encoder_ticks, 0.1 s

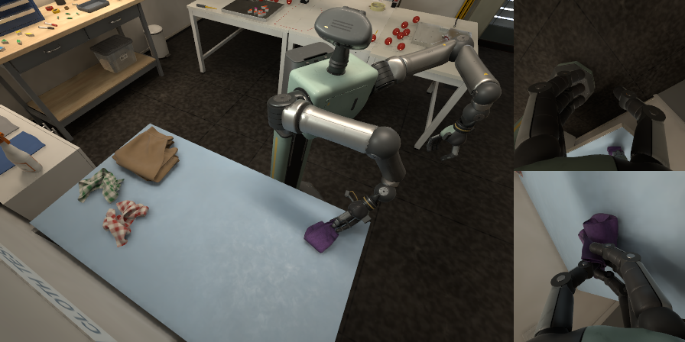R joints 105 -20 -144 90 -82 29 98, 431 -156 869, -8 -75 -65, 8 65 -76, 0, tips 0 -7 145, 23 -4 144, 0 11 148, -23 -5 144. L joints 146 73 -143 121 -84 13 -62, 406 421 994, 0 0 -100, 97 -23 0, 43, tips 0 31 145, 23 -30 146, 0 -30 147, -23 -30 147. Torso joints 726. Base. Camera 649 -659 1824, -53 29 -80, 48 88 0
3238,1815,415,3076,1120,2378,3166,0,0,-7,145,23,-4,144,0,11,148,-23,-5,144,3709,2881,422,3425,1090,2190,1347,43,0,31,145,23,-30,146,0,-30,147,-23,-30,147,726,0,0,2048

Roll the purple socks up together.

3233,1805,427,3075,1120,2375,3173,0,0,2,140,23,-5,144,0,1,144,-23,-5,144,3709,2881,422,3425,1090,2191,1347,44,0,31,145,23,-30,146,0,-30,146,-23,-29,146,726,0,0,2048
